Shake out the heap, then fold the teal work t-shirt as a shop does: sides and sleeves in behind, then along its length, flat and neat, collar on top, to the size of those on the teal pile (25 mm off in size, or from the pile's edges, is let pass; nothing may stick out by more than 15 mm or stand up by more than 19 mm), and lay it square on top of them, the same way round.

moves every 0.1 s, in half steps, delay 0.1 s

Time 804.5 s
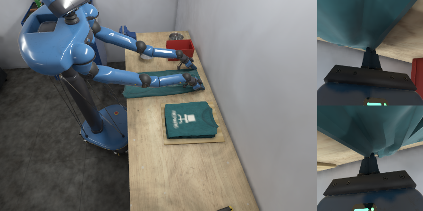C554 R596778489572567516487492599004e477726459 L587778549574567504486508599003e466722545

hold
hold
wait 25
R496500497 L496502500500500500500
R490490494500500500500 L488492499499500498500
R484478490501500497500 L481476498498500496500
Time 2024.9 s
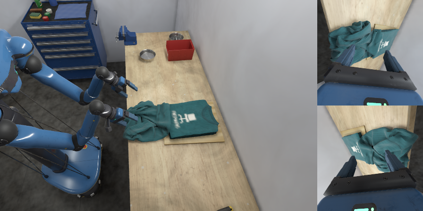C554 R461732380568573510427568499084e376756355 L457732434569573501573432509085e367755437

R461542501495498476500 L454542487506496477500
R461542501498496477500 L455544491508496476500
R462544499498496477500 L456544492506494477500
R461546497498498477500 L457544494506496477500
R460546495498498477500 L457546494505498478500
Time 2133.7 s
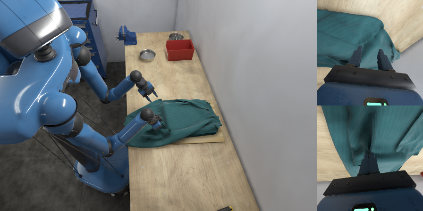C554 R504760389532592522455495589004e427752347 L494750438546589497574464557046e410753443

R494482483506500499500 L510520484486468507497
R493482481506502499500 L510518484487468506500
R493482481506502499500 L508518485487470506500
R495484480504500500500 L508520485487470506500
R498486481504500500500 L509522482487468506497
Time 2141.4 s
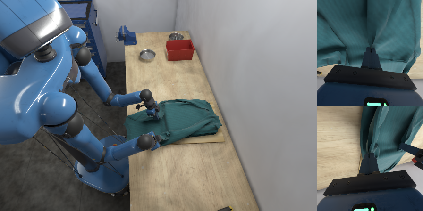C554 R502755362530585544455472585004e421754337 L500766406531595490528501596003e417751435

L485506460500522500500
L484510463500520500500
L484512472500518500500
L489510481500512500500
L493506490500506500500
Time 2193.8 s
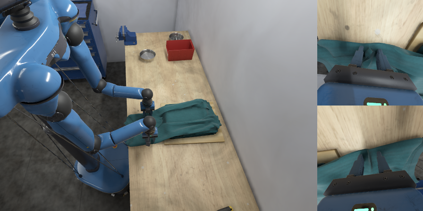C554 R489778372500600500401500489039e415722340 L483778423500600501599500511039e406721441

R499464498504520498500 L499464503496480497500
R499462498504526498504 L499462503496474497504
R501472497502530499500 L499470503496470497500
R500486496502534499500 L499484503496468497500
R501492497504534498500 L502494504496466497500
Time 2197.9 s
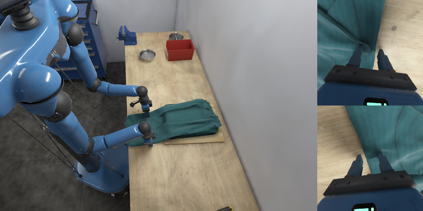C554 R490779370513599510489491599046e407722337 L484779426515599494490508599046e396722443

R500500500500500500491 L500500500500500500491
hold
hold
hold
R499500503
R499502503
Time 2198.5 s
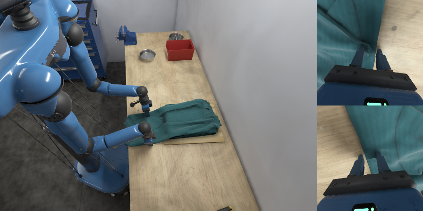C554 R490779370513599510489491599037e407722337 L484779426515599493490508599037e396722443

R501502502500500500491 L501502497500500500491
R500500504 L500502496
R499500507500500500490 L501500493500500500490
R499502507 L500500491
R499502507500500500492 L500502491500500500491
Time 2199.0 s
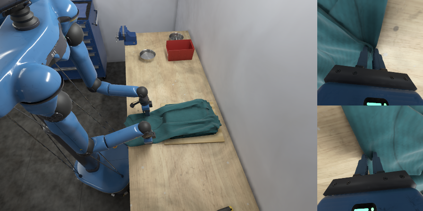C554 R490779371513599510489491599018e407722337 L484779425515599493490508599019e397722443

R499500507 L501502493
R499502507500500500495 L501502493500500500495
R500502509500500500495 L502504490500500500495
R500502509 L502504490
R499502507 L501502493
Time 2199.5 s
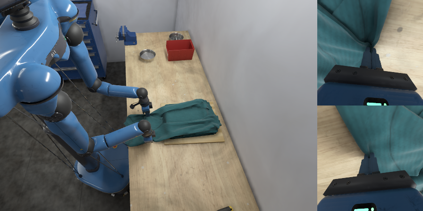C554 R489779373513599510489491599004e408722337 L484779422515599494490508599005e397722443

R500502504 L502502495
L501504497500500500490
R499504503
hold
R500502500
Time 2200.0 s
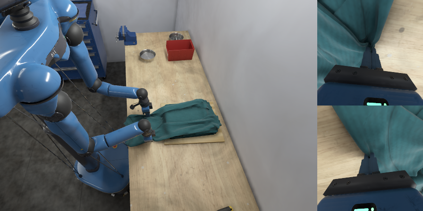C554 R489780374513599510489492599004e408722337 L484779421515599494490508599005e398722443

hold
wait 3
R500492500 L500492500
R497480499 L498482501
R497474499 L498476501497500499500
R497474499 L497474499
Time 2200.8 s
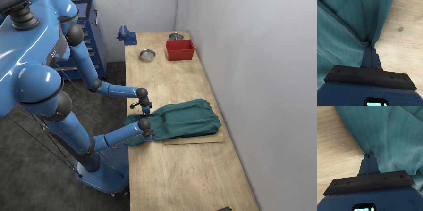C554 R489777374513599510489491599004e408722337 L484777422515599494490508599005e397722443

R497472499501500497500 L497476499499498498500
R497474499 L496478500
R497484499 L498486501
hold
hold
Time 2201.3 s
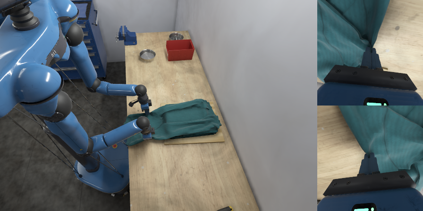C554 R489771374514598510489491599004e407722337 L483771422516598493489509599005e396722443

L500498500
hold
hold
hold
R497496499500502496500 L497496499502500495500
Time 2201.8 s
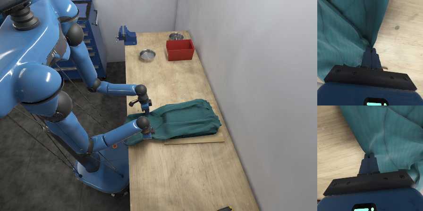C554 R489771374514598510489491599004e407722337 L483771422516598493489509599005e396722443

R496492500499502489500 L496492500503500488500
R491488500500502482500 L491488500502498481500
R488486499499502476500 L487484502505498478500
R486484498500502473500 L485482501506498475500
R487484500501502475500 L485484501506498475500
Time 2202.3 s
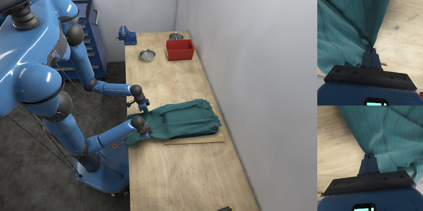C554 R487769374527596510490493599004e400722333 L482769422528596496489508599005e389722445

R487486500501502475500 L487486502504498476500
R487486502499500476500 L489486501504498476500
R489488501499500480500 L491488500504500480500
R492492502502500486500 L493492499502500486500
R496496500501500493500 L496496500500500491500
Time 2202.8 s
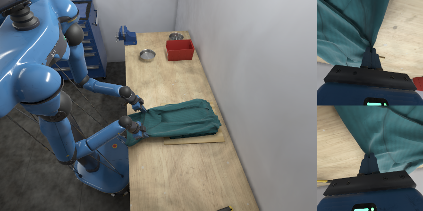C554 R484765374547588509490495599004e389719325 L478765422549587500490505599005e376720451

L498498501
hold
hold
R500500500
hold
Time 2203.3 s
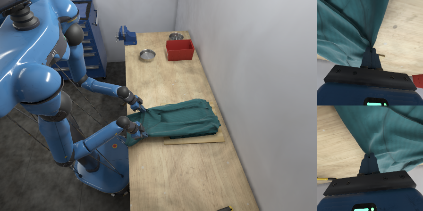C554 R483764374550586510489495599004e388719323 L478764422552585500490506599005e374720452

hold
R496500500 L494500501501500502500
R491500500 L489500501
R484500499499500503500 L484500499500498504500
R479500499 L479500499500498504500
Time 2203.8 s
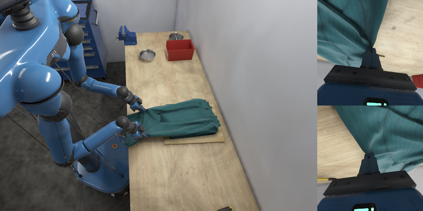C554 R482765374550586510490495599004e387718323 L476764422551586501490505599005e373720452

R479498499500500504500 L479500499500500504500
R479498499500500504500 L479500499500500504500
R479500499500500504500 L479500499500500504500
R479500499500500504500 L479500499500500504500
R484500499 L484500499500500504500
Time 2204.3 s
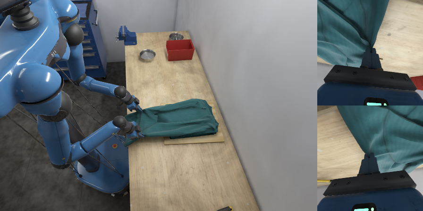C554 R476764373546588509490495599004e385717320 L471764422547588501489505599005e371719454

R488500499499500503500 L488500499
L494500501
R498500501
hold
hold
hold
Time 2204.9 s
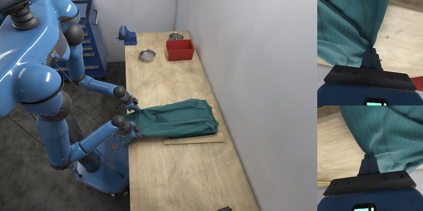C554 R474765373545589509490495599004e385717319 L469765422546589501489505599005e370719455

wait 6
R502488499 L500488500499500503500
R504476500 L503476501
R510464502499498503500 L510464502
R514456502500498504500 L513458505499498503500
R517454503500498504500 L515454504500498504500
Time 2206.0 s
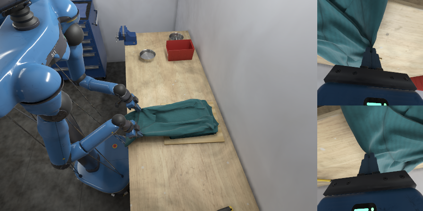C554 R475760374544589509489495599004e386718320 L470760422545589500489505599005e371719454

R518456505 L517454503500500504500
R521456506499500503500 L520456504
R522456505499500503500 L522458505
R524456504499500503500 L525456506501498502500
R527458505 L525458506
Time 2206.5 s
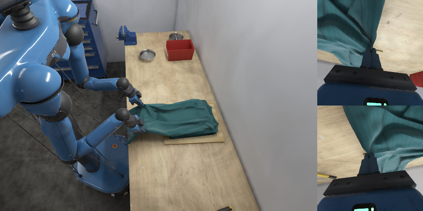C554 R480747375541590510488495599004e393720327 L475748423542591500489505599005e379721449

R531460505 L527460505
R531462505499498503500 L529460506499500503500
R532462507 L532462507
R534464506500500500500 L534464506500498500500
R537466507 L536466505
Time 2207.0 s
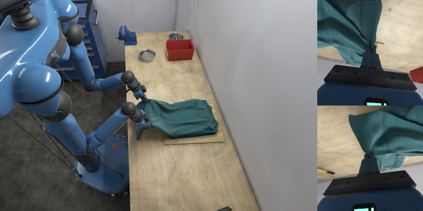C554 R489736376540591510487495599004e405722335 L483736424540591500488505599005e392722444

R537466507499500498500 L537466507501498497500
R538468506 L537468508
R541470507501498497500 L539470508
R542474508501498497500 L541476507501500497500
R544478508500500496500 L542478508500498496500
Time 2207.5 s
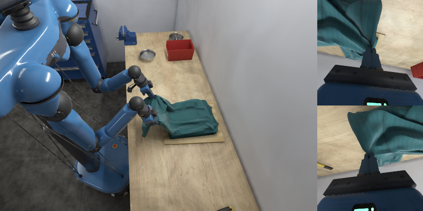C554 R499728378541591510487495599004e418722342 L493728426542591501487505599005e406721441

R544482508500500496500 L542482508500498496500
R545482509500500496500 L544482508500498496500
R547484510500500496500 L546484509502498495500
R546486509502500495500 L546486509502500495500
R538490506 L537490507500500496500
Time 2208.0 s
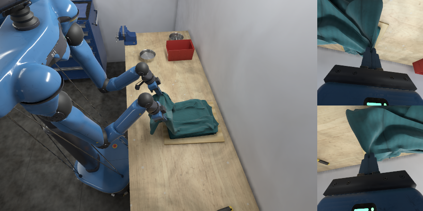C554 R512723380544589510487495599004e429719347 L505723429545589502486505599005e417719439

R527494505501498497500 L527494505
R512496503 L514496502
R503498501499500498500 L503498501
R500498500
hold
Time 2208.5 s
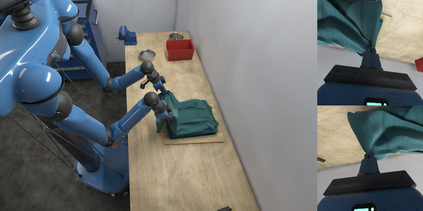C554 R518721381546588511486495599004e433718349 L512722430546589502486505599005e421717439

hold
hold
hold
hold
hold
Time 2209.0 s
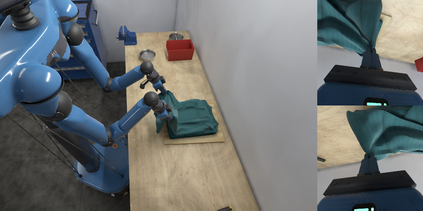C554 R519721382546588511486495599004e433718349 L512722430547588502486505599005e421718439

hold
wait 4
R507502501 L508500503
R517504503 L518504505
R529508504 L527508505501498497500
R536514505501500497500 L532512507
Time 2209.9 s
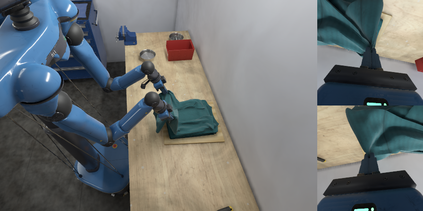C554 R521722382546588511486495599004e436717349 L514722430547588502486505599005e423717439

R538516506 L536514509501500497500
R538516504501498497500 L533516508500500496500
R535518503 L530518507
R530520503 L529520506501498497500
R529522506 L529522506
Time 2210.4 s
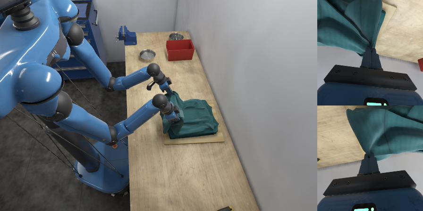C554 R530727383547587512485495599004e439716350 L523727432549587503485505599005e426716440

R529526506501500497500 L528526507
R529530504 L527528505499498498500
R529530504 L527528505
R527528505501498497500 L527528505501500497500
R527526505 L527528505501500497500
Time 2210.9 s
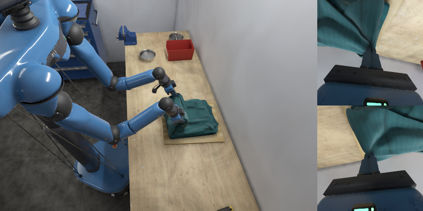C554 R539734385548587512485495599004e442715351 L531734434550587503484505599005e429715440

R528528502 L527528505
R529528504499500498500 L527526505
R529526504 L527526505499498498500
R527526505 L527526505501498497500
R527528505501498497500 L527528505
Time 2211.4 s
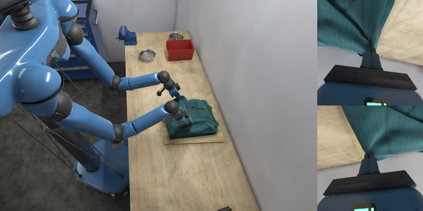C554 R547742386549586512484495599004e446713351 L539742435551586504484505598005e432713440

R529526506 L529528504
R529526504501500497500 L529526504499500498500
R529526504 L529526504500500496500
R529526504 L529526506
R529526506501500497500 L529526506
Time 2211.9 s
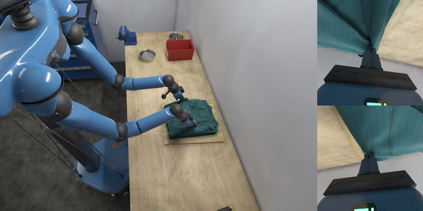C554 R555750387550585513483494598004e451710353 L547750436552585504484505599005e437711440

R531526505500500496500 L529526506501498497500
R529526504 L528524507500498496500
R522520505501500497500 L522520505
R515514504501500497500 L517514503501500497500
R507506501 L507508501
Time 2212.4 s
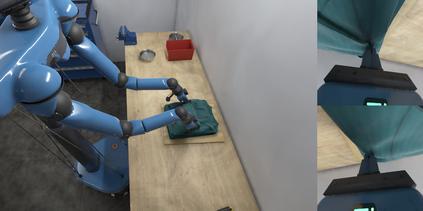C554 R563757388552584513483495598004e457706354 L554757438554584505483505598005e443707441

hold
hold
R500500500
hold
hold
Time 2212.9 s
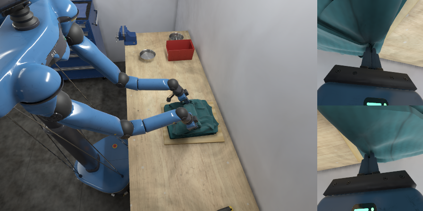C554 R564758389553584514483495598004e457706354 L555758438555583505483505598005e443707441

hold
hold
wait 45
R500500500500500500506 L500500500500500500510
R501500497 L502500504498500501505
R504500494499500498515 L501500506498500501514
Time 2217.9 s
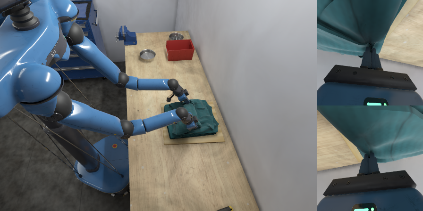C554 R564758389553584514483494598004e457706354 L555758438555584505483505598005e443707441

R503500492 L501500506
R501498493500500500505 L499500507500500500520
R501498493 L499500507
R501496493500500500506 L499498507500500500506
R501496493 L499496507
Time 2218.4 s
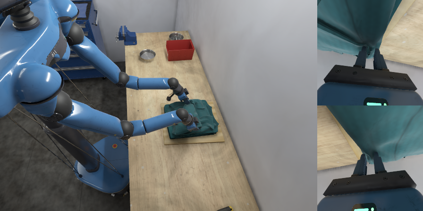C554 R564758387553584513483495598030e457706354 L555758440554584504484506598030e444707441

R501496493 L498496505
L499498503
L501498502
hold
hold
R500492500 L498492501
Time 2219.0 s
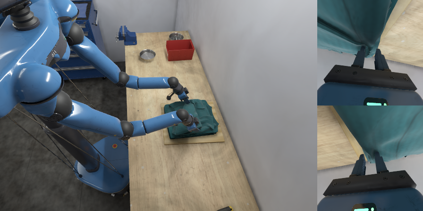C554 R565757385553584513483495598030e457706353 L555757441554584504483506598031e443707442

R499484498 L496484502
R496474497 L495478503
R496470495500500500503 L495472503500500500503
R496466495 L495468503501500502500
R496466495 L495468503
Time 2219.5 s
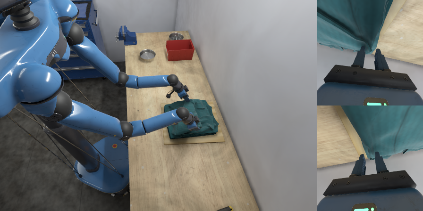C554 R564752385553584513483495598030e457707353 L554752442554584504483506598031e443707442

R496468495501500502500 L495468503
R496470495 L493470504501500502500
R496474497499500503500 L493474504
R496482497 L496480502
R497490499 L498490501
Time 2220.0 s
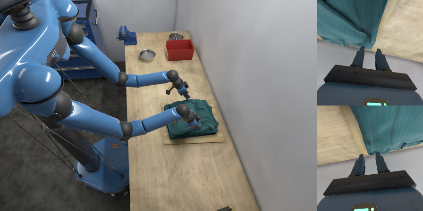C554 R563744384552585513483495598033e457707352 L553744442553585505483505598034e443707442

hold
hold
R497498499497494499500 L497498499503506501500
R495494498493488499503 L492496497505512502500
R490492498490482498500 L489492496510518502500
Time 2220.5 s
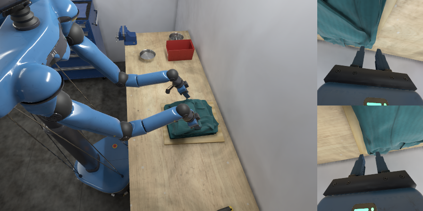C554 R562743383552585514480496598033e457707352 L552743442553585505486503599034e443707442

R487490500488476497500 L487490495514524502503
R486490498485472496500 L487490495516528501500
R486490498483472497500 L487490495514528502504
R486490498483474497500 L487490495514528502500
R488490497485474496500 L488490497515526504500
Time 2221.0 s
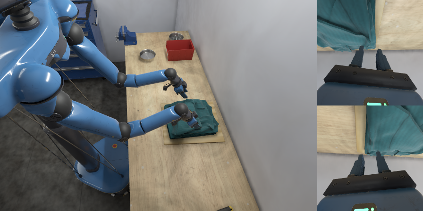C554 R559740383550585514458510590036e455708352 L549740441552585503510490599038e441709442

R488492497486472498500 L487490495515526504500
R488490497486472498503 L488488495516528501500
R486490498485474496500 L487492495516528501500
R485490496485474496504 L487490495514526502503
R486490498486472498500 L487490495514526502500
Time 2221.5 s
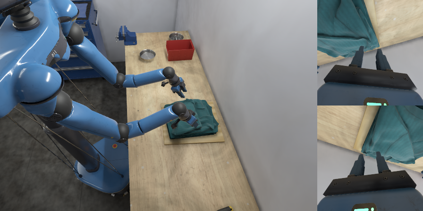C554 R555738382549586515437524574036e453709351 L545738440551586502536476590038e439710442

R486490498486472498500 L488490497514526502504
R488490497485474496500 L488490497515526504500
R488490497485474496500 L487490495515528504500
R486490498485474496500 L487490495514528502500
R486490498486474498503 L485490496514526502500
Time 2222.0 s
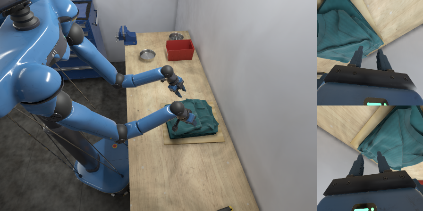C554 R552735381548586515421535551040e451710351 L542735439550587501558466574042e437710442

R486490498486474498500 L485490496516526501500
R488490497485472496504 L487490495516528501503
R486492498485472496500 L488490497514528502500
R486490498486474498505 L488490497514526502504
R488490497486474498500 L487490495514526502500
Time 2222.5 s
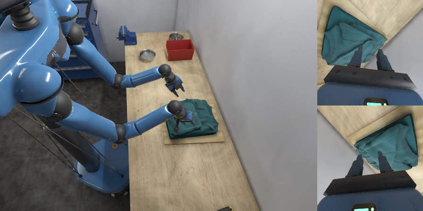C554 R548733381547587515413543523045e450711350 L538732438549587501575458551046e436711442

R488490497485472496500 L487490495515526504500
R485490496485472496500 L487490495515526504500
R486490498486474498500 L487490495514526502500
R490492498488480497500 L489492496512522501500
R493494499490486498503 L492494497509516500500
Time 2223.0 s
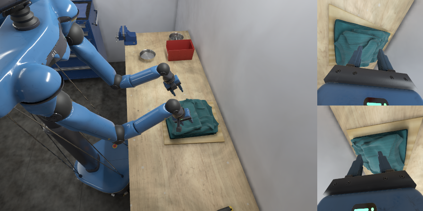C554 R544730380545588515412547495045e448712350 L534730437547588501585454524046e435712441

R495498498496492500500
hold
L500498500500500500500
hold
hold
hold
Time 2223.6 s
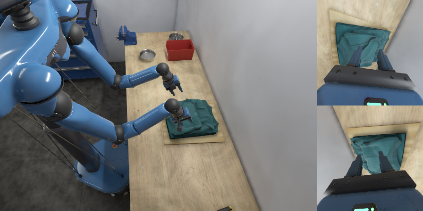C554 R543729380545588514412547489048e448712350 L534729436547588502587453518046e434712441

R500502500503506501500 L500504500496494502500
R501506502505514502497 L501506502494488501500
R501510502510520502500 L503510501491480500500
R500514500513526505500 L502514499487474500500
R501514497513528505500 L502514499485474501500
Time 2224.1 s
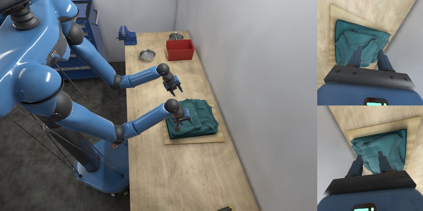C554 R544731380545588514411546502045e448712350 L534731437546589502584455531046e434712441

R502514499513528505500 L502514499487474500500
R501514502513528505500 L502514499487472500500
R500514500513528505500 L502514499485472501500
R502514499513528505500 L503514501487472500500
R502514499513528505500 L503514501487474500500
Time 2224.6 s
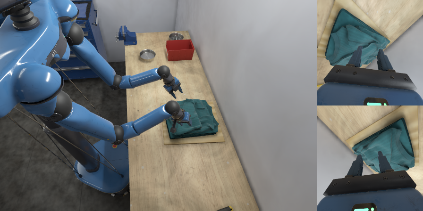C554 R544735380545589513414539531045e447713350 L535735436546589502572462558046e434712441

R502512499513528505500 L502514499485474501500
R500514500513528505500 L502514499485472501500
R500514500513528505500 L502514499487472500500
R500514500515528504497 L502514499487474500497
R502514499515528504500 L502514499487474500500
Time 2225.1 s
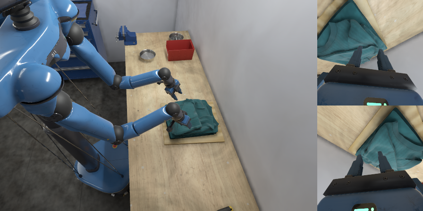C554 R544739380544589512424529558045e446713350 L536740436545589502554471579046e434712441

R502514499513528505500 L503512501487472500500
R501514502513528505500 L502514499487472500500
R501514502513528505500 L502514499485474501500
R500514500513528505500 L502514499485474501500
R500514500513528505500 L503512501487472500500
